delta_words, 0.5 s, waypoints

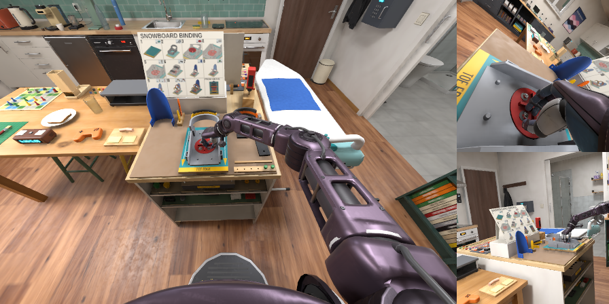R -86 516 466, -6 100 6, -92 -8 39, 13, tips 12 27 104, 20 53 105, 5 52 104, -9 34 52, -18 33 47. Base. Head 0 50. Camera 572, 0 77 64, 100 0 0

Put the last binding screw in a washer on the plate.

R right 2 up 22 away 1 tipaway 0 open 29t500481500i500519500m500522501r500500502l500500500 B500500500
